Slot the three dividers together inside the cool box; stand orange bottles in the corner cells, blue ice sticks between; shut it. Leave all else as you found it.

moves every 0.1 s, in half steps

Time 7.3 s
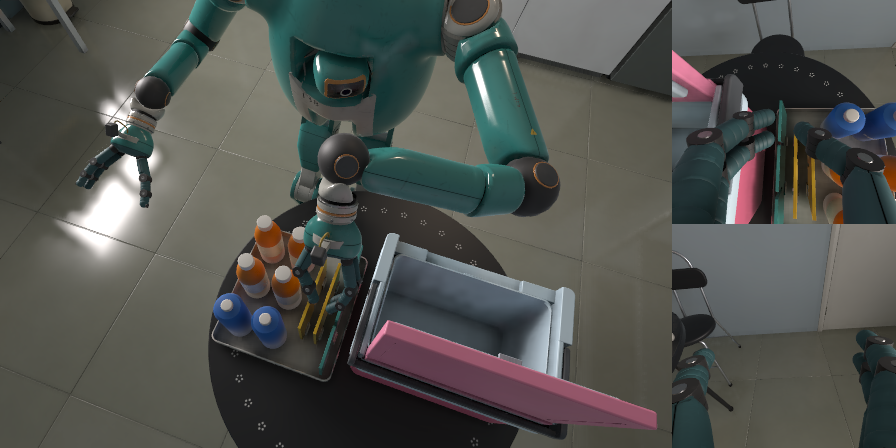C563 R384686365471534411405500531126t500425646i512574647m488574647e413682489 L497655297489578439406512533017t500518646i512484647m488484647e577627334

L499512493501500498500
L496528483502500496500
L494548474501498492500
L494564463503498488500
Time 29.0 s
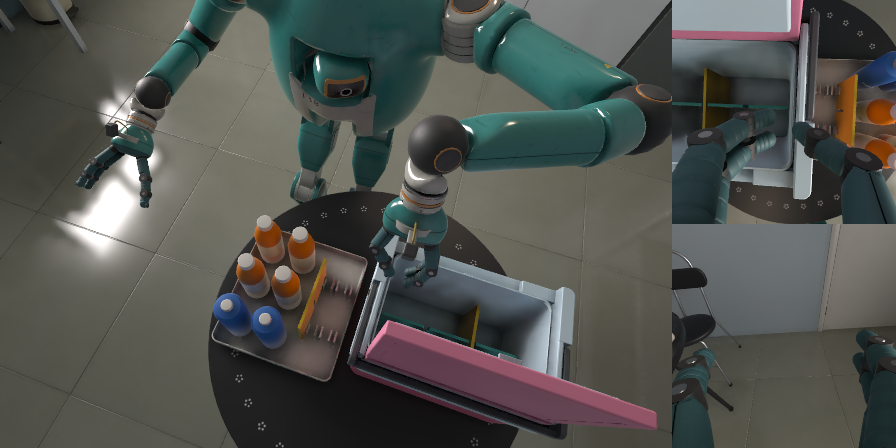C563 R384686365471534411405500531126t500425646i512574647m488574647e413682489 L524647307493593464406506532014t500516645i512485646m488485646e604600345

L377500544503500499500
L382510544e389502456
L397536539504500500500
L419564529507500499500
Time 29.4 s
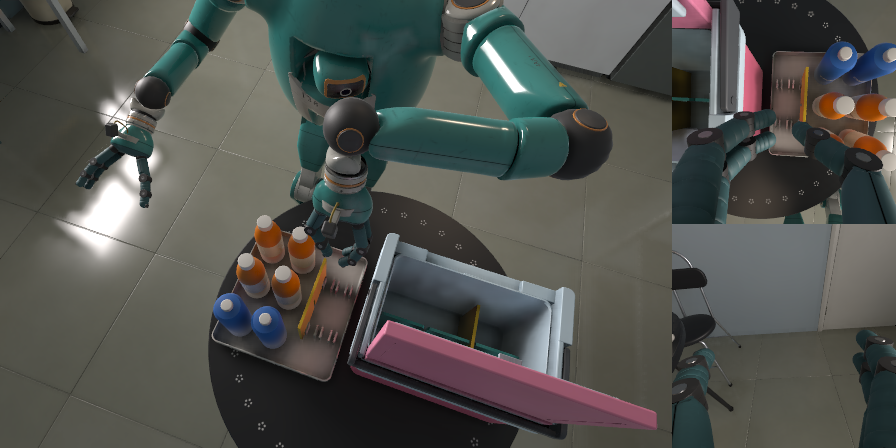C563 R384686365471534411405500531126t500425646i512574647m488574647e413682489 L500652317495594467406506532014t500516645i512485646m488485646e580602335

L449590518509500499500
L473604508509500499500
L488602504507500499500
L494592504507500499500
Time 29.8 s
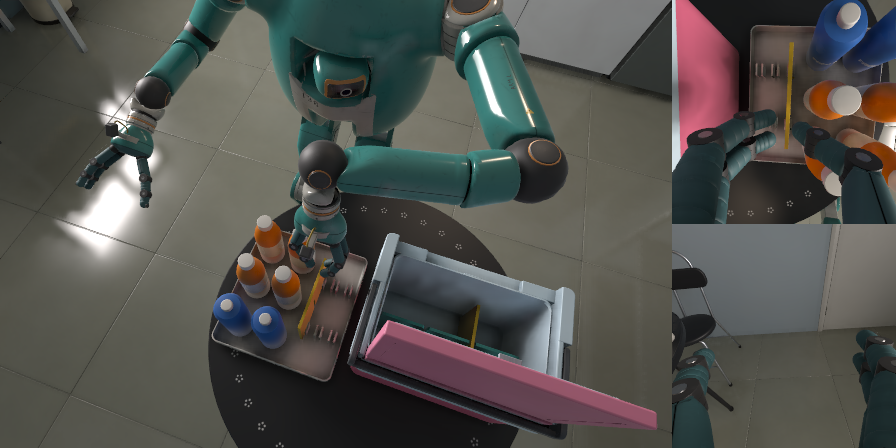C563 R384686365471534411405500531126t500425646i512574647m488574647e413682489 L495674319496596473405506532014t500516645i512485646m488485646e572613332

L497570503505500498500
L497546501503500499500
L498522499
hold
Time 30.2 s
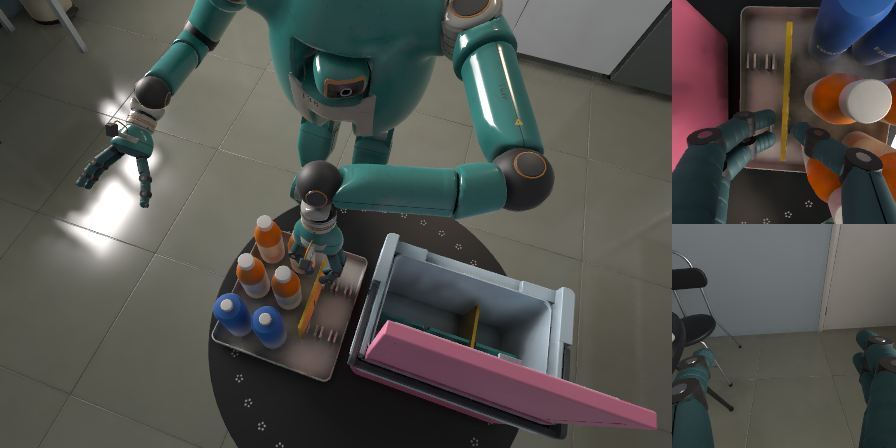C563 R384686365471534411405500531126t500425646i512574647m488574647e413682489 L494682319497597475405506532014t500516645i512485646m488485646e570620332

hold
hold
L502514501504500500500
L502528501507500499500
L501532498505500498500
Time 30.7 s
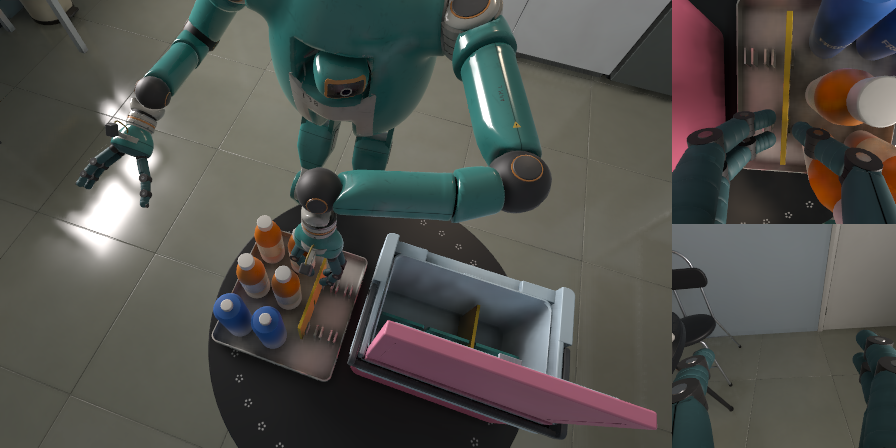C563 R384686365471534411405500531126t500425646i512574647m488574647e413682489 L494686319498598478406505532014t500516645i512485646m488485646e570621333

L501526498505500498500
L500524500
L500524500503500499500
L500522500503500499500
